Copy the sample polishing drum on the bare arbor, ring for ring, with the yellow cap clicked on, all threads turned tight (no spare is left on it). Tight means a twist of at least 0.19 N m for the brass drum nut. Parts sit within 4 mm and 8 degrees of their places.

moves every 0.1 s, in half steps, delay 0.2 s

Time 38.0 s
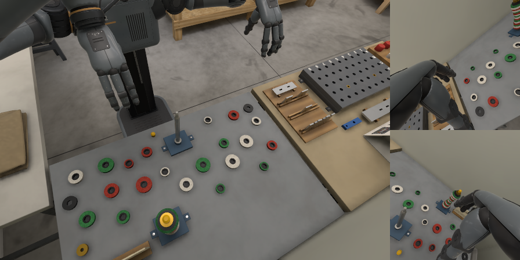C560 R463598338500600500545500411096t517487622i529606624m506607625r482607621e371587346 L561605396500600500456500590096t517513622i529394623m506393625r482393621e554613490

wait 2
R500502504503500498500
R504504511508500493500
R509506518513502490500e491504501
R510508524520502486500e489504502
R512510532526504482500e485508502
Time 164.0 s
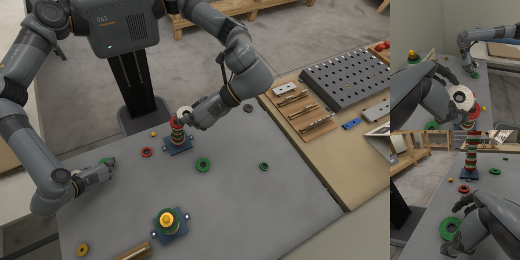C560 R425682314475582552594507534046t517504624i527588625m506544575r487540566e365625348 L505627334455582536554493584038t517492624i526422625m506455564r486457557e545615421

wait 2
R502510503 L491502505
R504520507499500498500 L482504513
R504526507 L473506521500502500500
R503526505t500502500i500498500 L467510527
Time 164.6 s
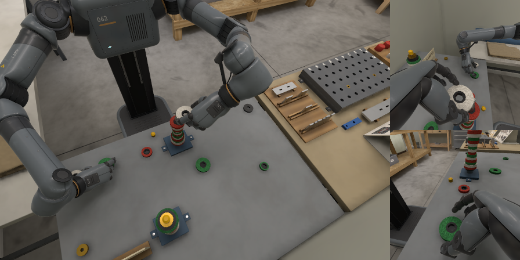C560 R426684314475582552594507534046t517504624i527588625m506544575r487540566e365625348 L504627334455582536554493584038t517492624i526422625m506455564r486457557e545615421

R502522503t500508500i499493500 L471516522
R500514500t500511500i499489500 L482524516e509512518
Rt500501500i500499500 L491528508e506510513
Rt500506500i500496500m500500498r500500499 L497532502e501512506
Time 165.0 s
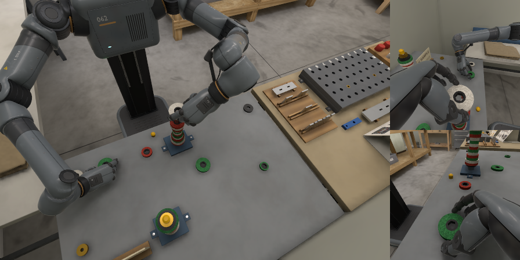C560 R426689315476582552594506534040t517507624i527584625m506544575r487540566e366628348 L498630339456582536555493583038t517492624i526422625m506455564r486457557e546618424

R501504502t500507500i500495500m500500497r500500497 L499534498e500512504
L501536497
Rt500508500i500494500m500500497r500500497 L502538499
Ri500494499m500500497r500500497 L500540500
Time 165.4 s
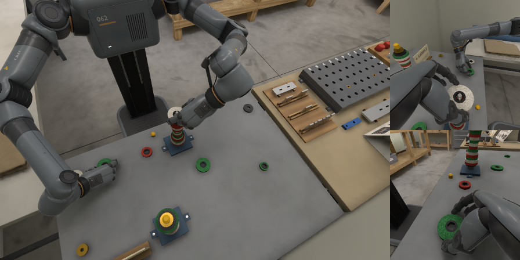C560 R426689315476582552594506534037t518509624i527582625m506544573r487541565e366628348 L497637340455582536555493583038t517492624i526422625m506455564r486457557e547621426

R500502500 L499532498
Ri500494499m500500497r500500497 L499520498
hold
Rt499508500m500500497r500500497
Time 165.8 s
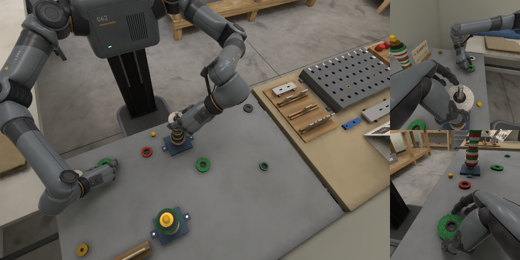C560 R426689315476582552594507534036t518510624i527581625m506544570r487541561e366628348 L497645340456582536555493583038t518493624i526422625m506455564r486457557e547624427

hold
Rm500500497r500501498
Lt500493500i499507499
Lt500496500i500502500
Lt500504501i501492502m500501503r500501502
Lt500511500i502479500m500500506r500501505
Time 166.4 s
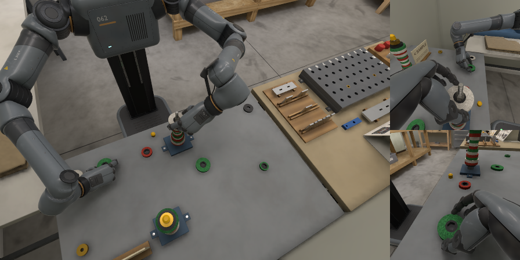C560 R426689315476582552594507534036t518510624i527581625m506544565r487541558e366628348 L497645340456582536555493583038t518493624i526422625m506455564r486457557e547625427

Lt500518498i502476498m500500506r500501505
Li502484498m500500506r500501506
Lt500511498i501492498m500500505r500501505
Li501496499m500501504r500501504
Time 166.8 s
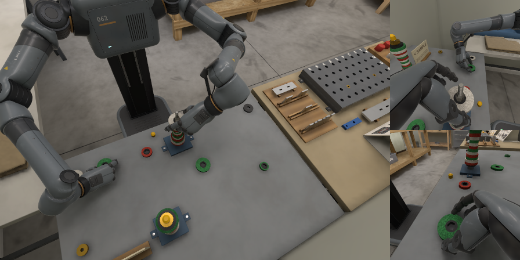C560 R426689315476582552594507534036t518510624i527581625m506544565r487542557e366628348 L497645340456582536555493583056t517502624i528404626m506455569r487458561e547625427

hold
hold
Lr500500501
hold
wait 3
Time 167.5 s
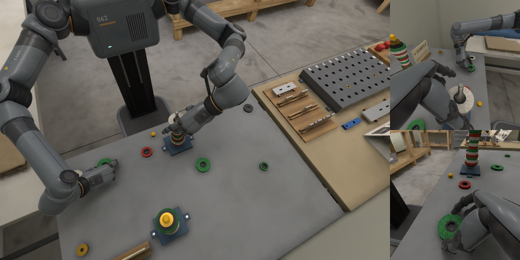C560 R426689315476582552594507534036t518510624i527581625m506544565r487542557e366628348 L497645340456582536555493583072t517513622i529394624m506456575r487460567e547625427

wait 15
R500496500 L509500492t500489502i500505502
R501488502 L518498484i499510501
R507472503500504500500 L534498475t500490501i499511501
R516458504500508500500e486478499 L548504471500496500500t500493500i499511499
R540446508500518500500e486470497 L557524482500490500500t499491497i499511493
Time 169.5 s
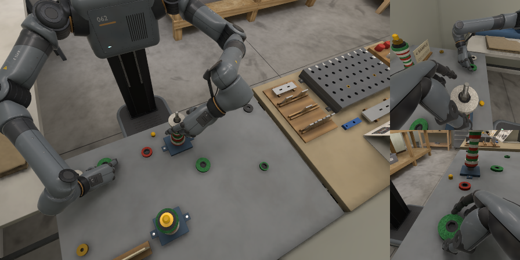C560 R427687315476582552594507533036t516511624i527581625m506544565r487542557e366627348 L500645337456582537555493583058t517504624i528402625m506456575r487460567e546624426

R559436513500526500500e482474501 L562546498499484498500t499489490i499511490
R574428518500532500500e482474501 L567562518498478497500t500491497i500503501r500500499
R578426521500536500500e484474500 L570568535500474496500t500501499i500500498r500501500
R579424522501536497500 L571564548501472497500t500499496i500501497r500501500
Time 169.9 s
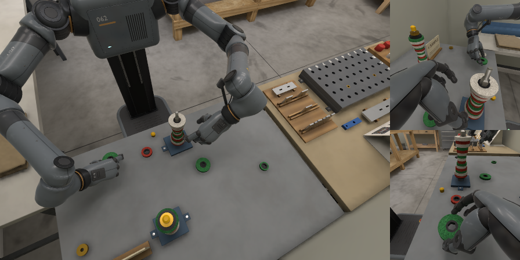C560 R436675317483582554598507519036t516511624i527581625m506544565r487542557e363622348 L512652334453582532547492588039t517492619i527417618m506456575r487460567e546624426

R580422520501536497500 L572556554501472497500t500499499i500503497r500500499
R580424520500536500500t502507499i499493500r500501500 L572546562500472496500t500500498i500500498r500499500
R581424521499536498500 L576538568500472496500t500500501i500501499e524492598
R579426522499536498500 L578532575499474498500t501497499i500504498m500500498r500500499e519482598
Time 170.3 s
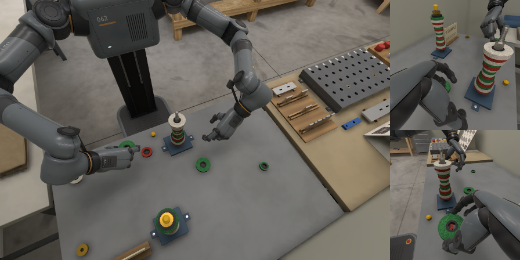C560 R454658322498582557599507492036t516511624i527581625m506544565r487542557e360617348 L528665345449583522528492596037t517490617i527417617m506456575r487460566e552629443

R578426521501538497500 L577530577499474498500t500500499i500499500m500500501r500501500
R580426520502538499500 L576528576501472497500t500497499i500502500m500500499r500500499
R581426521500536500500 L578528575501472497500t500501497i500498499m500500501r500500501
R581424521499536498500e529456490 L578528575502474499500t500499500i500501499
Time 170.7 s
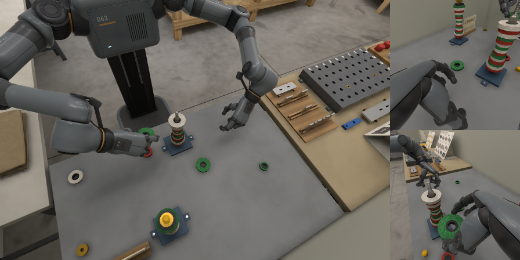C560 R472642326514582555594507466035t516511623i527582625m506544565r487542557e361610347 L545672361448585511508492599036t517489616i527419616m506456574r487460566e557627465

R573430521499534498500 L577528577502474499500t500497500i500504499m500500497r500500498
R546456514501522497500 L577528577501474497500t500501499i500499500m500500501r500500501
L573530575501474497500m500500501r500500501e490460557
R501500497 L568524566501476497500e490462546
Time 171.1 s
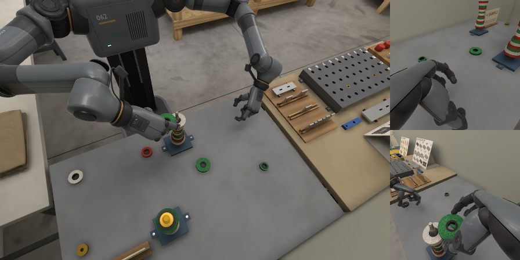C560 R489627331527582550583507444035t516511623i527582625m506544565r486542557e368601345 L562678377448585500487492599033t517488616i527421615m506456573r487460565e556619482

R498500497500500500500 L557520556501480497500e492468533
Re498492501 L541516541502486499500
Rt502507500 L527510526500490500500
L513504511
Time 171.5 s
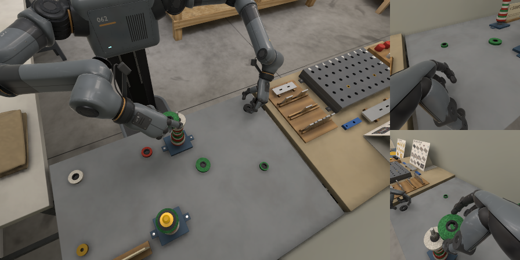C560 R489627331528582550582507443035t516511623i527582625m506544565r487542557e369602344 L576683391451587492470492595036t517490614i527418615m506456575r487460567e554612492

hold
hold
hold
R504502511 L504510500
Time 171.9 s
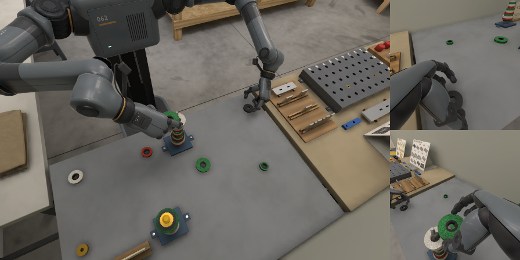C560 R489627331528582550582507443036t517511623i527582625m506544565r487542557e368601345 L578684393451587490468492594037t517490614i527418615m506456575r487460567e553610493

R509502523 L509520499502500499500
R517504536 L511530498501500497500
R522506545 L510532497
R518512541 L504526500
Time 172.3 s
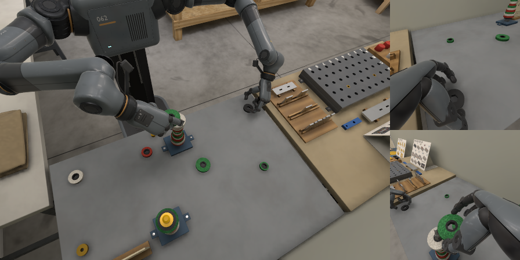C560 R491627334528582550582507442036t517511623i527582625m506544565r487542557e369601345 L579687392451587491468492594037t517490614i527418615m506456575r487460567e554613492

R513518529 L501516502t500497496i500502496
R506524517 L500508500t500492494i499508494
R501530506 L500504500t500488494i499512494
R500534500 L500502500t500494499i500499500
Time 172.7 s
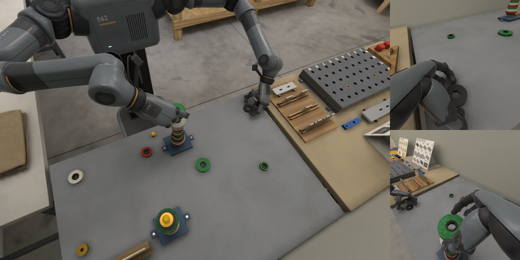C560 R494630341528582550582507443036t517511623i527582625m506544565r487542557e370601344 L580692392452587491468492594034t517488612i527419613m506456575r487460567e554617491

R500532500 L500502500t500498499i500501499m500500499r500500498
R500532500 L500504500t501498499i500502498m500500497r500500497
R500532500 L500506500t500499499
R500524500 Lt500497499i500505498m500500497r500500497
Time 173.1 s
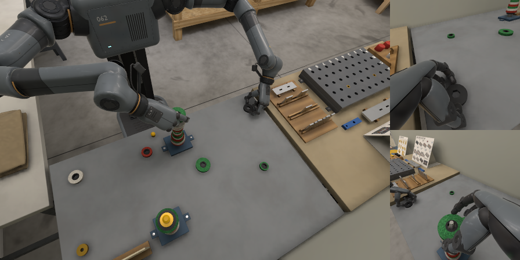C560 R494637342528582550582507443036t517511623i527582625m506544565r486542557e370604344 L580692392452587491468492594025t517482608i527424610m506456574r487460566e554617491

R500516500t501505500i499495500e499500498 Lm500500497r500500497
R500508500t501502500i500498500 Lm500500497r500500497
Rt500499500i500501500 L500502500m500500497r500500497
Rt500498500i500501500
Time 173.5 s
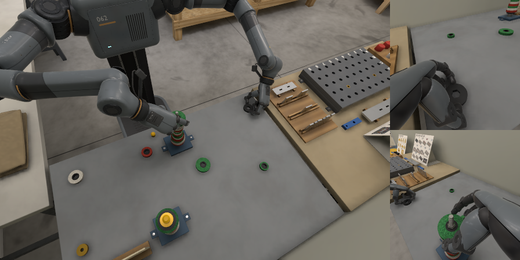C560 R494642342528582550582507443036t517511623i527582625m506544565r486542557e370606344 L580693392452587491468492594025t518482607i527425608m506456570r487460562e554618491

Rt500498500i500502500 Lm500500497r500499498
Rt500497500i500502500
Rt500496500i500503500
Rt500497500m500500503r500499502
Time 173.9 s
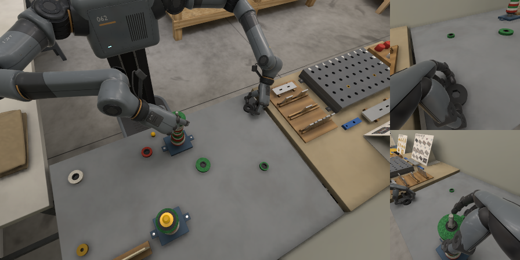C560 R494642342528582550582507443039t517509624i527584625m506544565r487542557e370606344 L580693392452587491468492594025t518482607i527425608m506456567r487459560e554618491

Rm500500506r500499505
Rm500500506r500499505 L500500500
Rm500500506r500499506
Rm500500505r500499505
L498500501
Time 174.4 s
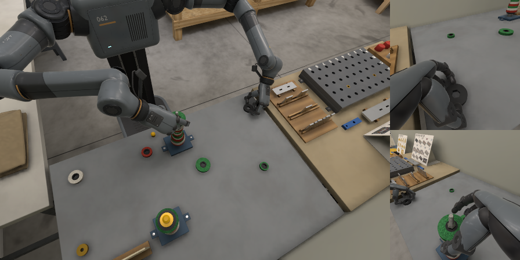C560 R494642342528582550582507443043t517505624i527586625m506544570r487541561e370606344 L580693392452587491468492594025t518482608i527425608m506456566r487459559e554618491

hold
L500500500
R499500498 Lt500496499m500499499r500499499
R495498491 L500498500
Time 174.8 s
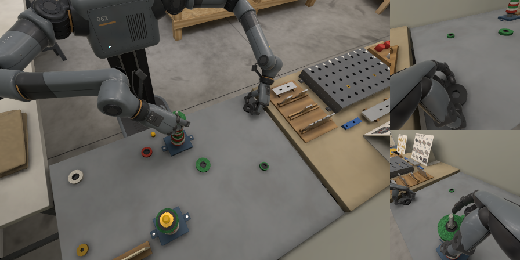C560 R494642342528582550582507443043t517505623i527587625m506544574r487540566e370606344 L580692392452587491468492594025t517482608i527425608m506456566r487459559e554617491

R489496481 L500494500
R478496464500502500500 L500488500
R466496448501504502500 L500482500
R453498437501512502500 L497478499
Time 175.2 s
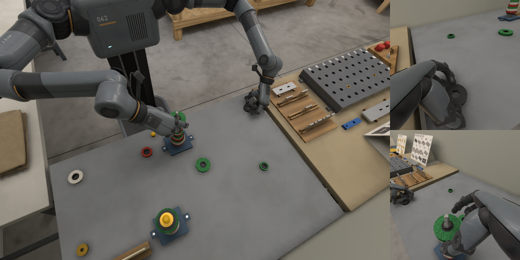C560 R493641339529582550582507442043t517505623i527587625m506544575r487540566e369606344 L580692392452587491468492594025t517482607i527425609m506455565r487458558e554617491

R441502433500520500500 L495478499
R430510430500526500500 L482472490500502500500
R426514432501530502500e447482525 L468464477500504500500
R431514439501530502500 L451454464500506500500
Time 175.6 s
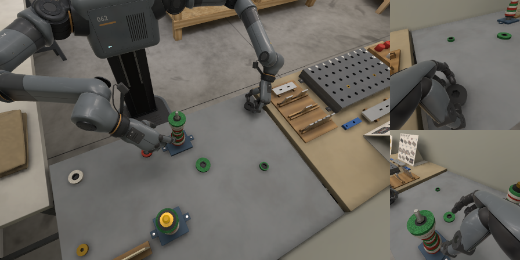C560 R482642325534582547575507434043t517505623i527587625m506544575r487540566e362605347 L580687392452587491468492594025t516482607i527425609m506455565r487458558e554614492

R441510449498526501500 L436448457500508500500
R459508464498518501500 L429444452500508500500
R475506478500512500500 L426444451500508500500e508484481
R489504490 L426444451500508500500e508490479
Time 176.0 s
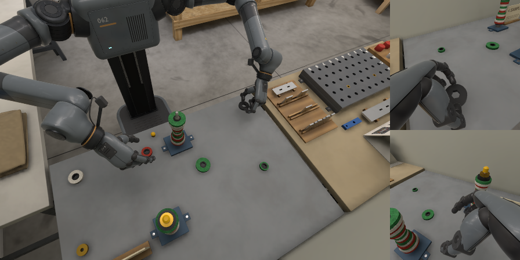C560 R470644313541582540561508421043t517505623i527587625m506544575r487540566e352602352 L570679385452587492472493596025t516482607i527425609m506455565r487458558e554610491

L427446453500508500500e509500476
L427446453500508500500e510508473
L428444450500510500500e510516466
L428442450498510501500e510516459
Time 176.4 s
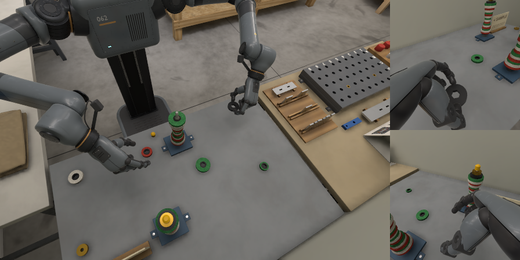C560 R467645310543582538556508418043t517505623i527587625m506544575r487540566e350601353 L552665373451587496478492597025t516482607i527425609m506455565r487458558e555608487

L429444452498508501500e509522453
L427444453500508500500e508522448
L428444450500508500500
L426446451500508500500
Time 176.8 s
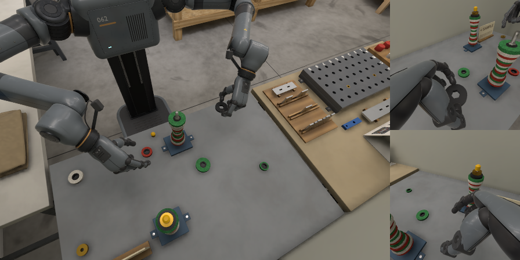C560 R467645310543582537557508418043t517505623i527587625m506544575r487540566e350602353 L536653362451587499485492599025t516482607i527425609m506455565r487458558e557612479

R499500498 L428444450498508501500
L428444450498508501500
L426444451498508501500
L426442451498508501500
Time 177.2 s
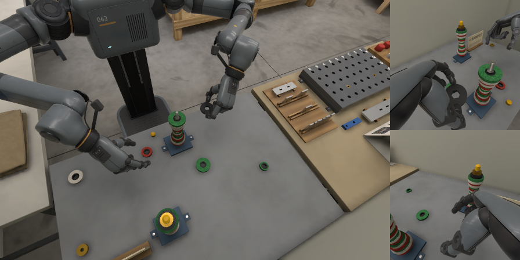C560 R467645310543582538557508418043t517505623i527587625m506544575r487540566e350601353 L522643353450587502490492599025t516482607i527425609m506455565r487458558e559616464

L433448454500508500500
L457468472
hold
hold
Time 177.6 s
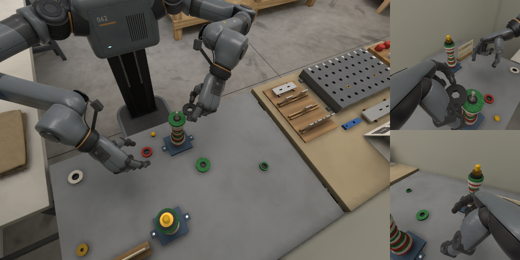C560 R467645310543582538557508418043t517505623i527587625m506544575r487540566e350601353 L505630341451587506497492600025t516482607i527425609m506455565r487458558e557616447

hold
hold
hold
hold
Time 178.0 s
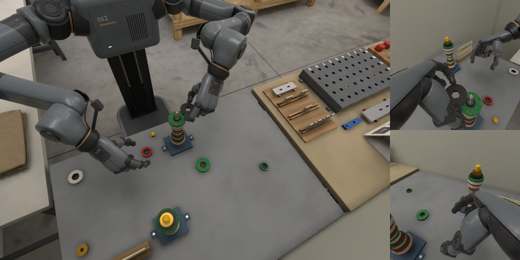C560 R467645310543582537557508418043t517505623i527587625m506544575r487540566e350601353 L505630341450587505497492600025t516482607i527425609m506455565r487458558e556616445

R500500500
hold
hold
hold
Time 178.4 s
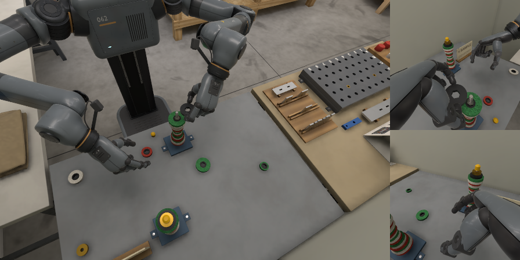C560 R467645310543582538557508418043t517505623i527587625m506544575r487540566e350601353 L505630341450587505497492600025t516482607i527425609m506455565r487458558e556616445

hold
Rt500498500i500503500m500500504
Rt500493500i501510500m500505522
Rt500486499i501514499m500528543
Rt500485499i501513499m500552544
Rt500488498m500553527 Lt502496499m500500499r500500499
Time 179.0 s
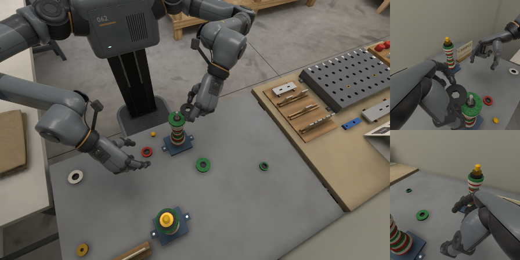C560 R467645310543582538557508418047t517503624i527590625m506544581r487540566e350601353 L505630341450587505497492600025t516482607i527425609m506455565r487458558e556616445

Ri501506499m500539508
Rm500519500
Rt500499500
hold
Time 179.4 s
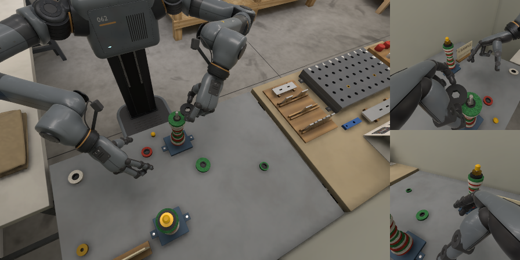C560 R467645310543582538557508418096t517488622i529604624m506599625r487540566e350601353 L505630341450587505497492600025t517482607i527425609m506455565r487458558e556616445

hold
hold
R491506489500504504500t500503501i500497501m500497500 L489500502
R483514475498508508500t500508502i499492501m500491500 L479502503501498502500
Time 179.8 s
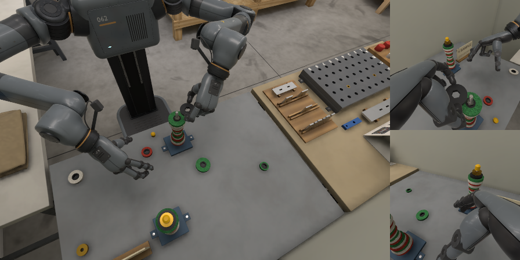C560 R467645310543582538557508418096t517487622i529605624m506607624r487540566e350601353 L505630341450587505497492600025t518482607i527425609m506455564r487458557e556616445

R469524456496516512500t500511501i499489500m500488500 L467508504499496503500
R456534438494522518500t500510501i499490499m500488500 L461514505500494504500
R448540426494526520500t500511500m500488500 L469520502
R449542423492528521500t500512500i499494499m500488500 L482526501
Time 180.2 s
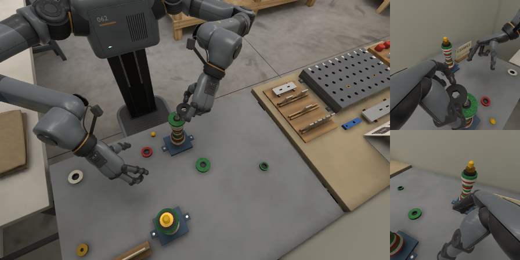C560 R463648304541585534551510414087t517494624i528596626m506599624r487540566e350602353 L501630342449586505496492600025t518482607i527425609m506455564r487458557e556616444

R446544423492528521500t500512500i499490500m500488500 L494530501498498501500
R446544423490528522500t500511500i499487500m500488500 L500530500
R448544422491528524500t500510500i499490500m500495500 L500530500
R447544420493528523500t500503500m500495500 L498530501
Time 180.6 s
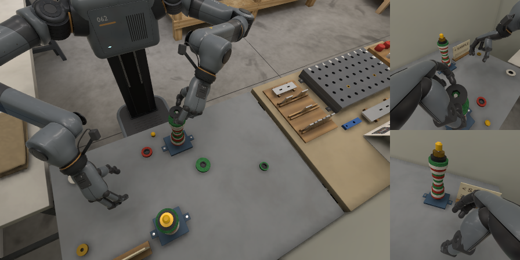C560 R451657288533592522531512406061t517508624i527586625m506584624r487540566e352604352 L496636342448585504494492599025t518482607i527425609m506455564r487458557e556619445

R447544420492528521500t500502500 L500524500
R447544420490528522500t500499500m500499500e540516481 L500516500t500497500
R448544422490528522500t500504500i500497500m500498500r500500499e548516478 Lt500499500i500501500
R450542421490528522500t499500500i500500501m500499500r500500501 Lt500501500i500499500
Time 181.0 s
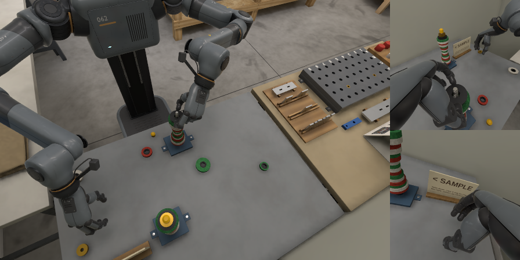C560 R439667270521597511509510401045t517515624i526577625m506577624r487540566e358608348 L496642342448585503493492599025t518482607i527425609m506455564r487458557e555622446

R454542427492526521500t500504500i500498500m500498500r500500499 Li500498500
R461534439494522518500t500501500i500501500m500501500r500500501 Lt500502500i500497500
R474522460496516512500m500501500 Lt500503501i500497502
R484514477495510508500 Lt500506504i500496504m500500502r500501501
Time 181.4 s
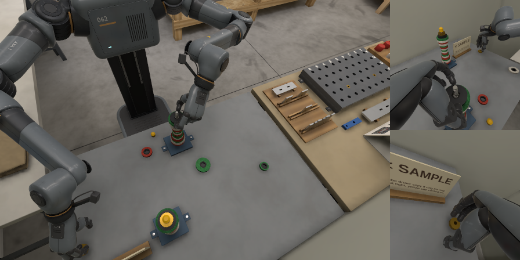C560 R428677253506600503488504401042t517517624i526576625m506575624r487540566e369613345 L496643342448585503493492599027t518483607i527424609m506455564r487458557e555622446

R491506489 Lt500505504m500501505r500501505
Lt500503503i500498502m500501507r500502506
R500500500 Lm500501507r500501506
Lm500500505r500501505
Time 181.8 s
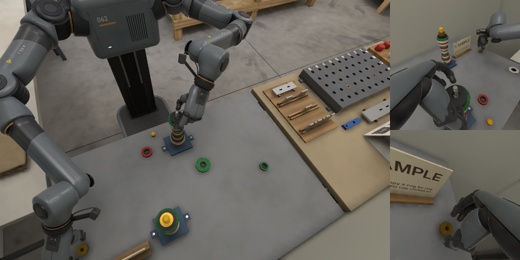C560 R424680247500600501479501402041t517518624i526576625m506576624r487540567e375615343 L496643342448585503493492599033t517487610i527420612m506455565r487458558e555622446

Lm500500503r500500503
Lm500500502r500500502
R502500499
L501500502
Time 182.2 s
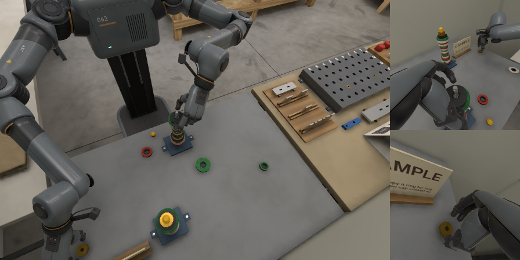C560 R424680246500600500479500402041t517518624i526576625m506576624r487540567e375616344 L496643342448585503493492599034t517488612i527419613m506457574r487460566e555622446

hold
R501498502
hold
hold
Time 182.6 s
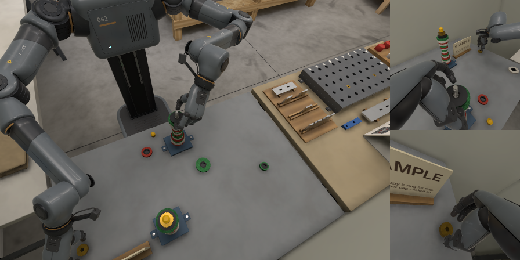C560 R424680246500600500479500402041t517518624i526576625m506576624r487540567e375616343 L496643342448585503493492599034t517488612i527419613m506457575r487460566e555622446

R502516499 L512498500t500503503i500497504e502490503
R502532496498500501500 L525496499
R503534498 L545492501t500502503
R502526499t500503500i500497500m500497500 L563490508501500502500t500501502
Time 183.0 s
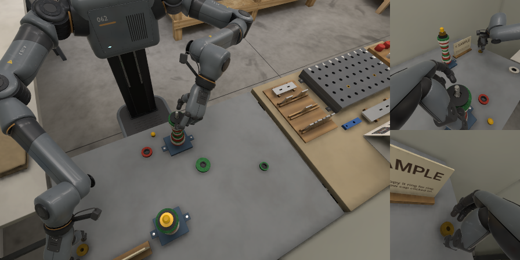C560 R424681246500600500479500402041t517518624i526576625m506576624r487540567e375616343 L497643342448585503493492599035t517489612i527418614m506457575r487460566e556621447

R500518500t500508500i499491500m500492500 L577488526
R501512502t500512500i499488500m500488500 L578488544500500504500
R501504502t500503500i500497500m500497500 L577498558500502507500
Rt500504499i500499499m500499499r500500499 L572510562500502507500e505478579
